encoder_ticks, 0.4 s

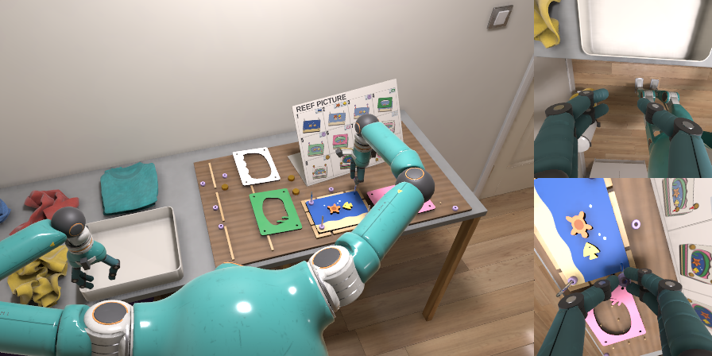R joints 78 82 -72 68 99 -79 18, 521 -524 115, 6 0 -100, 97 -25 6, 6, tips 0 -13 145, 12 9 147, -12 11 146. L joints 83 102 -62 138 -75 83 -33, 306 308 185, 0 0 -100, 0 -100 0, 38, tips 0 28 145, 12 -27 147, -12 -27 147. Torso joints 469. Base. Camera -429 10 1174, 69 -16 -71, -26 -96 -4
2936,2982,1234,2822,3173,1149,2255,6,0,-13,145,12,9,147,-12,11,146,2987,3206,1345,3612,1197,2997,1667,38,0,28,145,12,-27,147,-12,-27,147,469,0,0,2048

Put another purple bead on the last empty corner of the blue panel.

2906,2973,1234,2821,3170,1185,2255,0,0,-2,141,12,0,143,-12,3,143,2987,3206,1345,3612,1197,2998,1667,38,0,28,145,12,-27,146,-12,-27,146,469,0,0,2048
